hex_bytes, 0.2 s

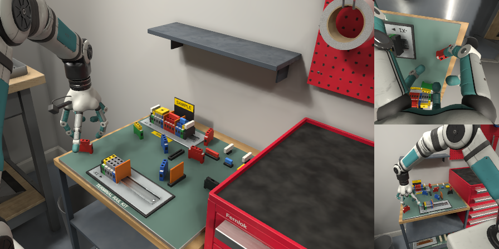R -288 553 887, 0 100 0, -2 0 100, 102, tips 0 -124 124, 35 -11 147, 16 22 108, -16 22 108, -35 -11 147. Base. Camera 650, 1 50 86, 100 -3 0

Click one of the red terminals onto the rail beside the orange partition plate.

8BD8B18707FF80793D5A3800800800800800800800800800800800800800800800800800800
